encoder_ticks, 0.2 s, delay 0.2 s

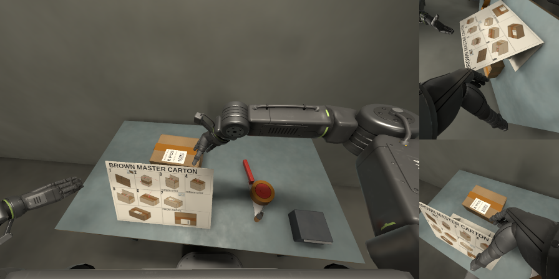R joints 84 32 -93 115 74 -59 104, 421 47 350, -42 54 -73, 87 1 -50, 81, tips 12 -11 103, 18 89 104, 3 89 105, -11 90 102, -24 88 86. L joints 34 100 -91 93 29 36 -18, 354 531 221, 67 22 -71, -31 95 0, 81, tips 13 10 103, 18 -89 104, 3 -89 105, -10 -90 103, -23 -88 85. Torso joints 871. Base. Head 0 50. Camera 130 2 777, 64 0 -77, 0 -100 0
3006,2410,989,3357,2889,1375,3232,81,12,-11,103,18,89,104,3,89,105,-11,90,102,-24,88,86,2439,3190,1017,3103,2383,2452,1841,81,13,10,103,18,-89,104,3,-89,105,-10,-90,103,-23,-88,85,871,0,0,2048,2047,2616

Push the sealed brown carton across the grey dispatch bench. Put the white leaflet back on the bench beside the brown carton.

3006,2414,989,3359,2894,1374,3227,81,13,-10,103,18,89,104,3,90,105,-10,90,102,-24,88,86,2439,3191,1018,3104,2383,2451,1840,81,12,10,103,18,-89,104,4,-89,105,-11,-90,103,-23,-88,86,871,0,0,2048,2047,2616
